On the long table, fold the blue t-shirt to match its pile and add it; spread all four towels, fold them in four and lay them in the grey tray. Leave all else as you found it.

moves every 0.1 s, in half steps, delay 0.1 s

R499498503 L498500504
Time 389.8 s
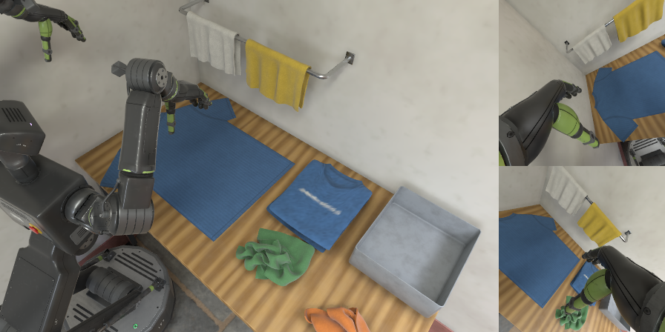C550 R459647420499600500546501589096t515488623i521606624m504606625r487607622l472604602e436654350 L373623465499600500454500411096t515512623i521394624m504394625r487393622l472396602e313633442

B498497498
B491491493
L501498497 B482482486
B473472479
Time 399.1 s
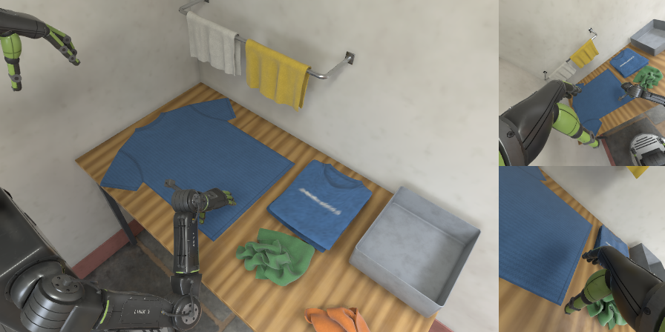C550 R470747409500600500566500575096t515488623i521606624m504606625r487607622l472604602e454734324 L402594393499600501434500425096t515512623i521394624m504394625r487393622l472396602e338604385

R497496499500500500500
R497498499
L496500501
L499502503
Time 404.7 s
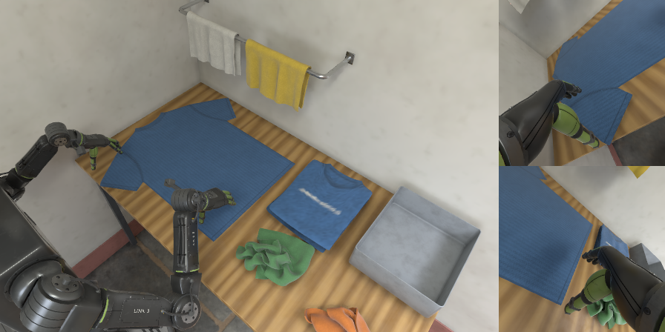C550 R470747409500600500566500575096t515488623i521606624m504606625r487607622l472604602e454734324 L359747470501600499434500425096t515512623i521394624m504394625r487393622l472396602e285739424

L492498498
hold
hold
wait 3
L499496496
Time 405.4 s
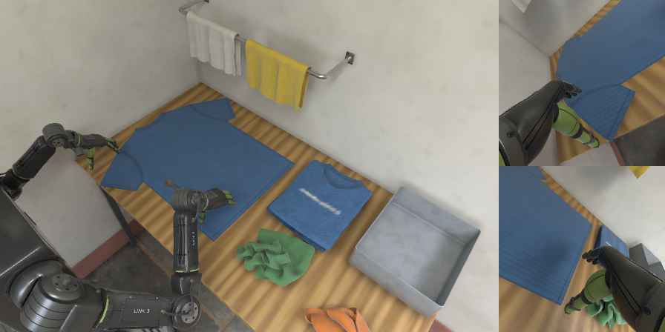C550 R470747409500600500566500575096t515488623i521606624m504606625r487607622l472604602e454734324 L357747470500600500434500425096t515512623i521394624m504394625r487393622l472396602e284739424

hold
hold
hold
R501504497t500503501i500498501m500499500r500498500l500499501 L501504497t500497501i500502501m500501500r500502500l500501501
R501512497t500509502i500496501m500497500r500496500l500497502 L501512497501498502500t500491502i500504501m500503500r500504500l500503502
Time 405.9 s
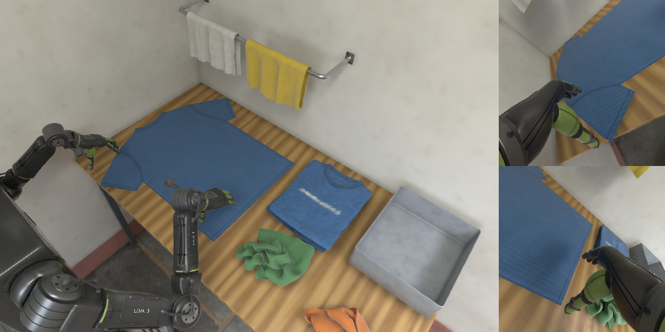C550 R470748409500600500566500575096t515489623i521605625m504606625r488606622l472604603e454734323 L358748470500600500434500425096t515511623i521395625m504394625r487394622l472396603e284739424

R499518496t500505501i500498501m500499500 L501516497t500496501i500502501m500501500r500504500
R499518496t500516503i500491502m500493500r500495500l500496502 L501518497500500500500t500485503i500509502m500507500r500505500l500504502
R501520497t500500499i500497500m500495500 L501522497t500500499i500503500m500505500
R502524496t500502499i500495500m500495500r500495500l500497501 L501524497t500497499i500505500m500505500r500505500l500503501
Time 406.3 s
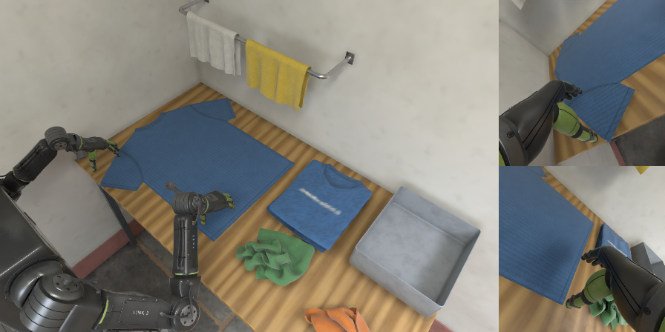C550 R470753409500600500566500575084t515499625i521597626m504600625r488600622l472599605e453736322 L358753470500600500434500425084t515501625i521403626m504400625r488400622l472401605e283741421

R501528494i500498499m500495500r500495500l500499500 L501528497i500501499m500505500r500505500l500501500
R501528494t500503500i500499500m500497500r500494500l500496502 L502528499t500497500i500501500m500503500r500506500l500504502
R501530497t500518501i500491501m500493500r500495500l500496502 L501530497t500483501i500509501m500507500r500505500l500504502
R501530497t500506500i500496500r500495500l501493503 L501530497t500494500i500504500r500505500l500507503
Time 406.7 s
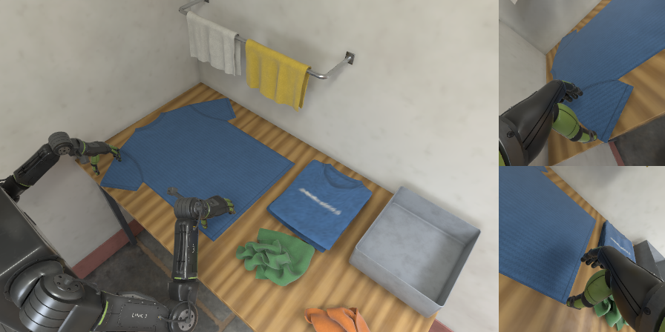C550 R470759408500600500566500575078t515503625i521595626m504596625r488594622l472596606e451738319 L358759470500600500434500425078t515498625i521405626m504405625r488406622l472404606e282742418

R499528496m500495500r500495500 L501528497m500505500r500505500
R501526494t500498499i500499499m500495500r500495500l500495502 L501526497t500501499i500501499m500505500r500505500l501505502
R502522496502500499500i500497500m500495500r500496500l500497501 L501522497i500503500m500505500r500504500
R501518497t500503500i500496500m500495500r500495500l500496501 L502518499t500497500i500504500m500505500r500505500l500504501
